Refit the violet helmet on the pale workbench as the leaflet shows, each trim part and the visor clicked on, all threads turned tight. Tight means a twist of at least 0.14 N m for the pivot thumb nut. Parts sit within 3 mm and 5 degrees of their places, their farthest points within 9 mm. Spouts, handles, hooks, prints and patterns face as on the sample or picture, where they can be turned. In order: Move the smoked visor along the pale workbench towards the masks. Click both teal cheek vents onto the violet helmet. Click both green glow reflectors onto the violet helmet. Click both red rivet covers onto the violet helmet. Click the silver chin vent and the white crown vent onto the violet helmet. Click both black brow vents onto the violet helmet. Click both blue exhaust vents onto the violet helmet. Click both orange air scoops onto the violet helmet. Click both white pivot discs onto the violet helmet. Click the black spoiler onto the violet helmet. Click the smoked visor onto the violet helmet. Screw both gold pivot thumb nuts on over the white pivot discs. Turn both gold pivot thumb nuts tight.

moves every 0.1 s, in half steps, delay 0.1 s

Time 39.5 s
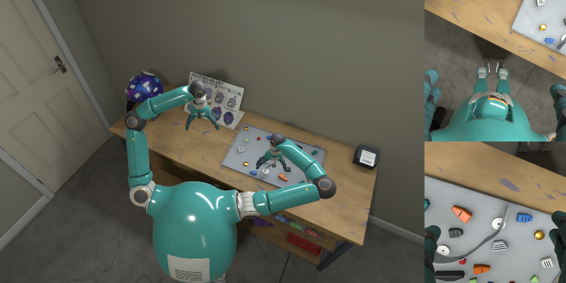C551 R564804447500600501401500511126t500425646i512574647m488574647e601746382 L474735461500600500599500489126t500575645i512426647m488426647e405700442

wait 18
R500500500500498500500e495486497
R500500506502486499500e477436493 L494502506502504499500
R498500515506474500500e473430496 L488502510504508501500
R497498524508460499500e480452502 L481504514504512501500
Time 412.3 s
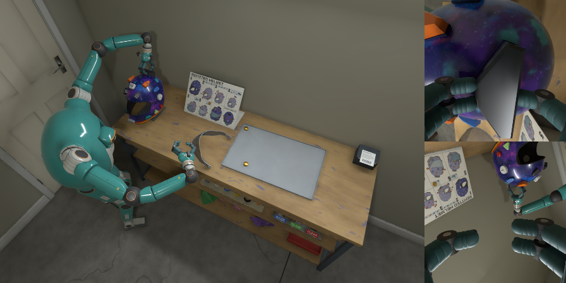C551 R442786478476503597410462479034t500474630i512525630m488525631e386786397 L372775623483594471546534582036t500527629i512474630m488474630e311720614

Lt500501500i500499500m500499500
Lt500502500i500498500m500498500
Lt500503499i500497500m500497500
Lt500503500i500496500m500496500
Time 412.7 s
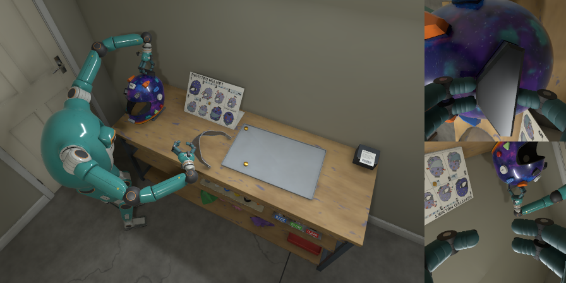C551 R442786478476503597410462479034t500474630i512525630m488525631e386786397 L372774623484594471546533582040t500530630i512472631m488472630e311720614

Lt500503500m500497500
Lt500502500
hold
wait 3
L502498499
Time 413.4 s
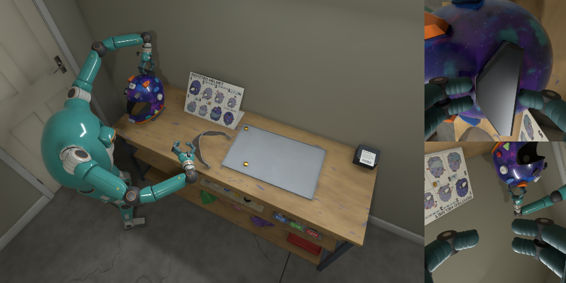C551 R442787478476503597410461479034t500474630i512525630m488525631e386786397 L372774623484594471546533582047t500533629i512469631m488469630e311720614

L516486497502502499500
L535476491501504497500
L559486467503508497500
L578504442503512497500
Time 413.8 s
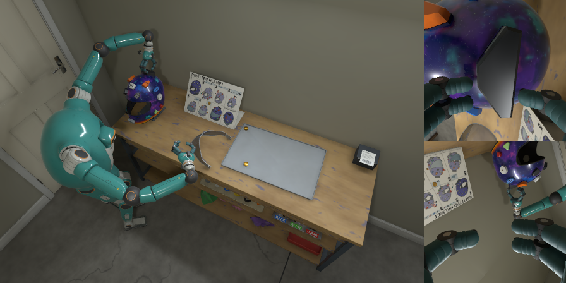C551 R442786478476503597410462479034t500474630i512525630m488525631e386786397 L376771622484595472547532582047t500533629i512469631m488469630e315719613

L585520423503512497500
L579532412503512495500
L569542407501512496500
L562548403499512496500e551508463
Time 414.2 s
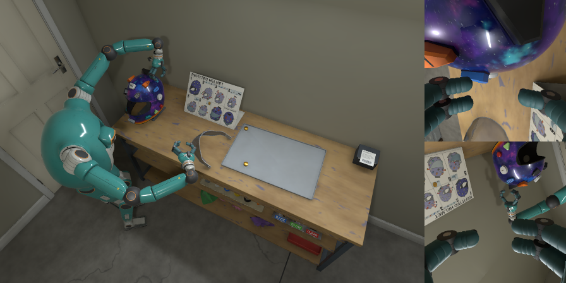C551 R442787478476503597410461479034t500474630i512525630m488525631e386786397 L395776604484596476557529577047t500533629i512469631m488469630e329720605

L557552400496512495500
L548552401496510495500
L539550406495510497500
L530546415495508497500
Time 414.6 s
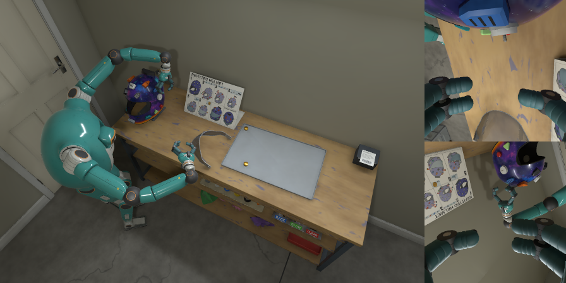C551 R442787478476503597410461479034t500474630i512525630m488525631e386786397 L407787582484596475564529571047t500533629i512469631m488469630e340723597

L521536435495506497500
L513524456496504499500
L507514477
L502504493
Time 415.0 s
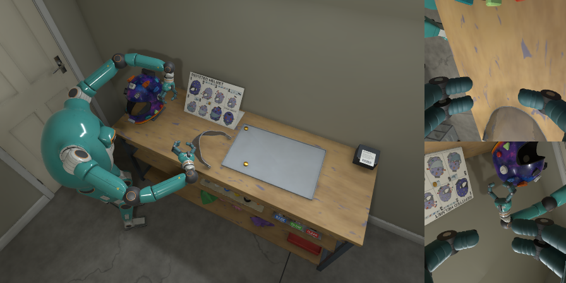C551 R442787478476503597410461479034t500474630i512525630m488525631e386786397 L411794569484595473567531568047t500533629i512469631m488469630e346727592

hold
hold
B501499499
B505496494
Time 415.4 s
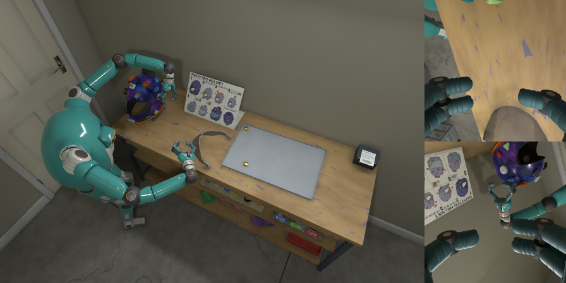C551 R442786478476503597410461479034t500474630i512525630m488525631e386786397 L411794569484595473567531568047t500533629i512469631m488469630e346727592

B514489485
B524482475
B532475466
B537469460
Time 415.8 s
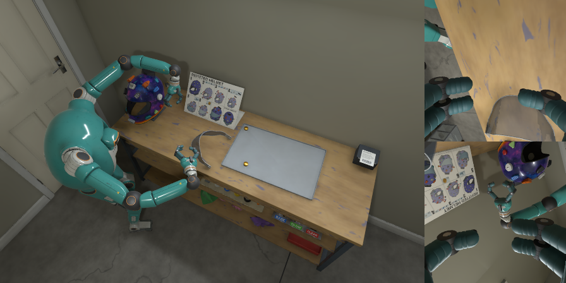C551 R449786466481503598409462484034t500474630i512525630m488525631e388786390 L423794559483595473571531564047t500533629i512469631m488469630e357727587

B540466456
B541466456
B539468458
B534472462
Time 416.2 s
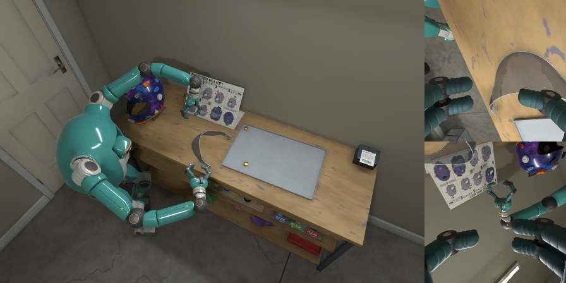C551 R465787439493503600408461494034t500474630i512525630m488525631e395786369 L449794534479595476577531555047t500533629i512469631m488469630e390727568

B527478469
B519485479
B510492489
hold
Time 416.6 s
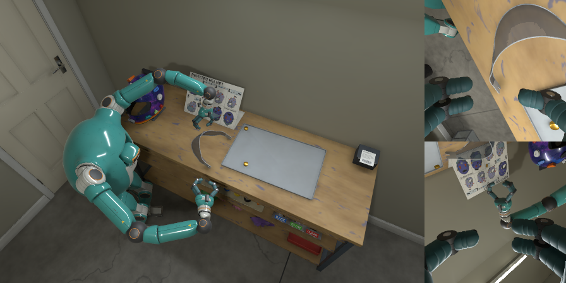C551 R475787415503503600408461503034t500474630i512525630m488525631e398786353 L469794511477595478583531547047t500533629i512469631m488469630e412727552

hold
hold
hold
hold
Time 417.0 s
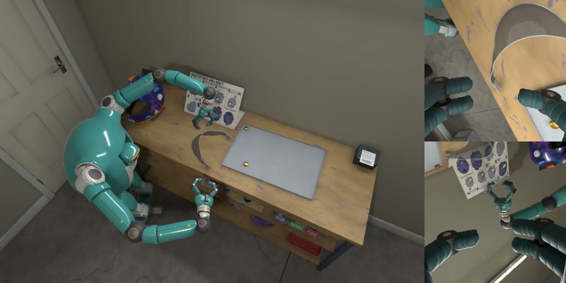C551 R474786416503503600408462504034t500474630i512525630m488525631e398786353 L469794512477595478583531547047t500533629i512469631m488469630e413727551

hold
hold
L499502498i500501500m500501500
L500514487497500499500t500496500i500505500m500505500
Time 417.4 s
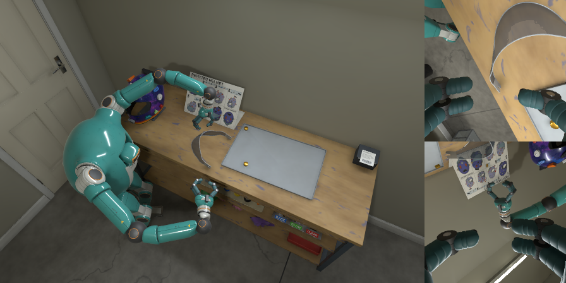C551 R474787415503503600408461504034t500474630i512525630m488525631e398786353 L469794511477595478583531547047t500533629i512469631m488469630e413727551

L500528473496500499500
L499546458494500500500t500496500i500505500m500505500
L500560448491500499500t500495500i500505500m500505500
L499570444491500497500
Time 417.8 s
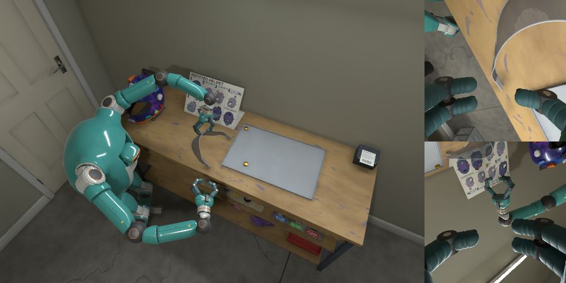C551 R474787415503503600408461504034t500474630i512525630m488525631e398786353 L469802504478594475583532546038t500529629i512474631m488474630e415730550

L495574445491500497500t500496500
L490574455491500497500t500500499i500502499
L487568466493498498500t500495497i500506498m500506498
L486554483495498497500t500500499i500501500m500501500
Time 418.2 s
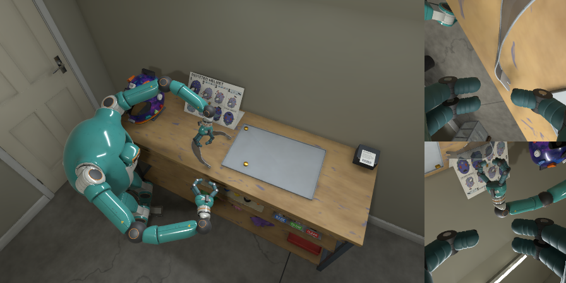C551 R475787415503503600408461504034t500474630i512525630m488525631e398786353 L468816494479593469583533544031t500525629i512477631m488477630e418738547

L486538494497500499500t500495498i500505498m500505498
L492520501t500501502i500497501m500497501
L498506501
hold
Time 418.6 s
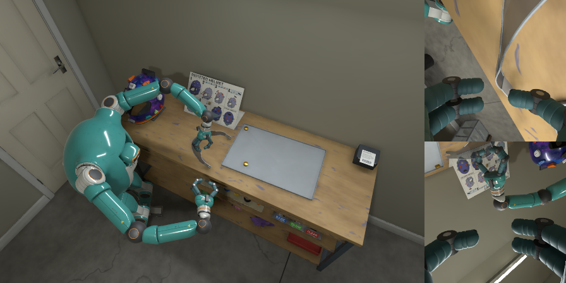C551 R474787415503503600408461504034t500474630i512525630m488525631e398786353 L465825492480592467583534543026t500523628i512480629m488480630e418742548

hold
L495512510500504500500
L489526518500506500500
L486532521500506500500
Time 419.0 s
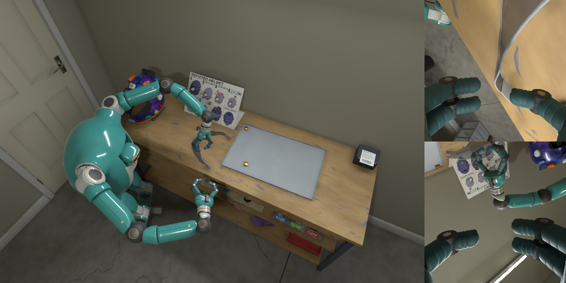C551 R474787415503503600408461504034t500474630i512525630m488525631e398786353 L465826492480592467584534543029t500524629i512477630m488477630e418743549

L483532520500506500500
L484530516
L485528513500502500500
L488522510
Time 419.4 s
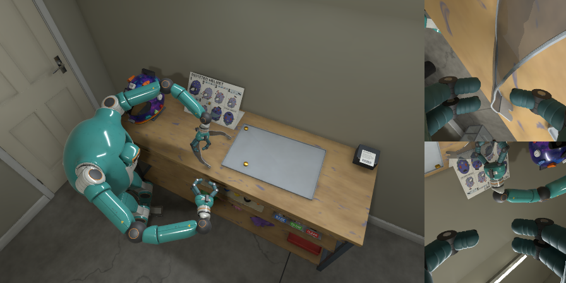C551 R474787415503503600408461504034t500474630i512525630m488525631e398786353 L461834497478592468586534539030t500524629i512477630m488477630e417746552

L490516507
L491512505
L495508504
hold
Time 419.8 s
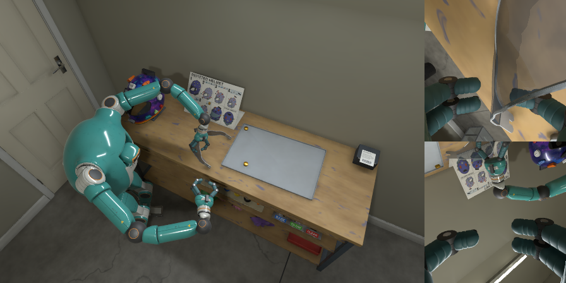C551 R474787415503503600408461504034t500474630i512525630m488525631e398786353 L459837498478592468586534539030t500524629i512477630m488477630e417747554

hold
hold
Lt500494500i500505500m500505500
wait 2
Lt500497500i500505500m500505500
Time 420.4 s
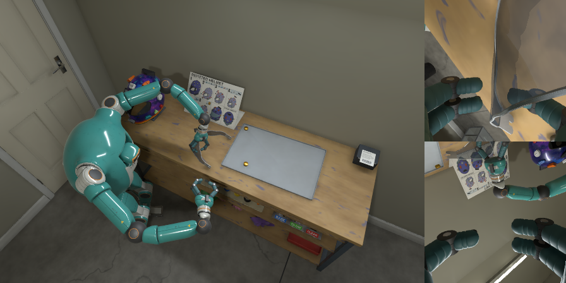C551 R474787415503503600408461504034t500474630i512525630m488525631e398786353 L459837499478592468586534539023t500520630i512480630m488480630e417747554

Lt500498500i500505500m500505500
Lt500498500i500505500m500505500
Lt500497500i500505500m500505500
Lt500496500i500505500m500505500
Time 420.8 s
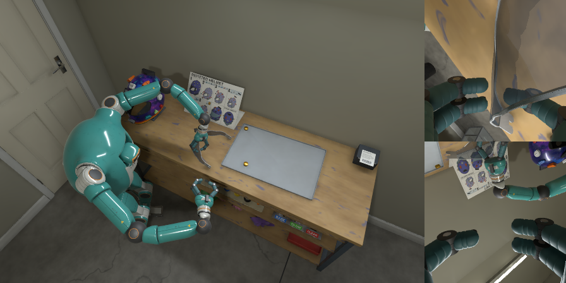C551 R474787415503503600408461504034t500474630i512525630m488525631e398786353 L459837499478592468586534539014t500517630i512485630m488486630e417747554

Lt500496500i500505500m500505500
Lt500496500i500505500m500505500
Lt500496500i500499500m500505500
Lt500496500i500498500m500505500
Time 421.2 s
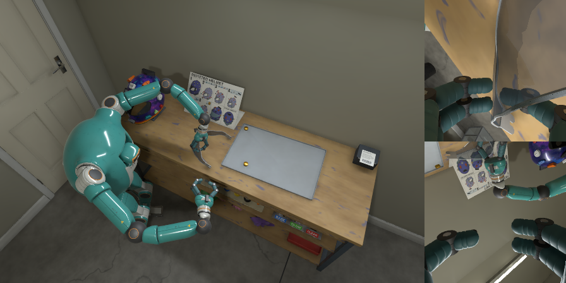C551 R474787415503503600408461504034t500474630i512525630m488525631e398786353 L459837499478592468586534539005t500513630i512491631m488491630e417747554

Lt500496499
Lt500497497i500504498m500503498
Lt500489491i500512494m500509493
Lt500482485i500517490m500515488
Lt500481484i500516490m500517488
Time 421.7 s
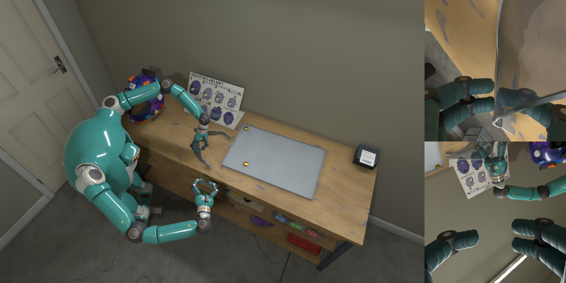C551 R474787415503503600408461504034t500474630i512525630m488525631e398786353 L459837499478592468586534539000t500509629i512492629m488494630e417747554

Lt500480484m500518488
hold
hold
L500498500508504504500e507490477
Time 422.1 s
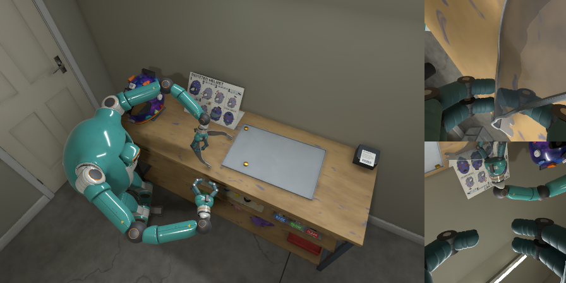C551 R474787415503503600408461504034t500474630i512525630m488525631e398786353 L459837499478592468586534539000t500509629i512494629m488494630e417747554

L500494500517506507500
L501488497522508510500
L500486500524510509500
L500480500519508509500
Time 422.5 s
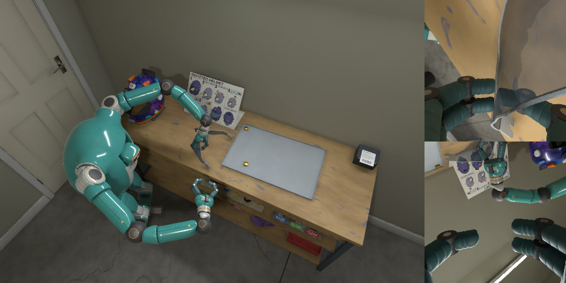C551 R475787415503503600408461504034t500474630i512525630m488525631e398786353 L459836499473594478586534539000t500509629i512494629m488494630e419745547

L500472500515506508500
L500466500510504505500
L499462498
L499464498
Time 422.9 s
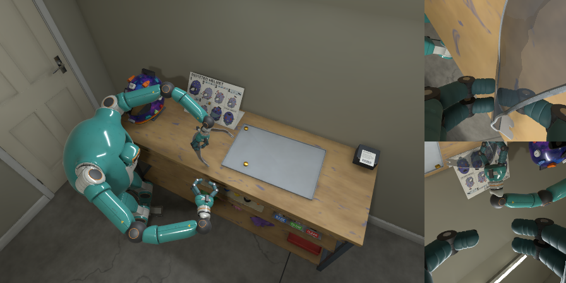C551 R475787415503503600408461504034t500474630i512525630m488525631e398786353 L459831499467594490586534538000t500509629i512494630m488494630e421743541

L498470501
L500484500
hold
L500500500
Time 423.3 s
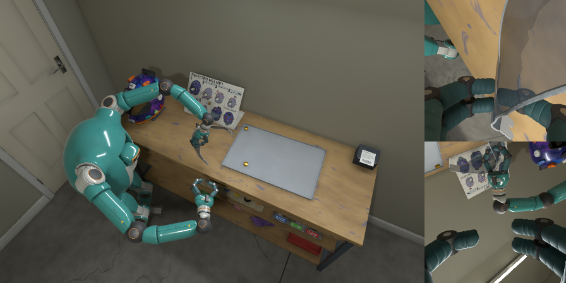C551 R474787415503503600408461504034t500474630i512525630m488525631e398786353 L458824499467594491586534538000t500509629i512494630m488494630e420739541

hold
hold
hold
R492510521501508508500t500492501i500508502m500508502 L499498503497502497500
R483522545502516520500m500508501 L495496504492506496500
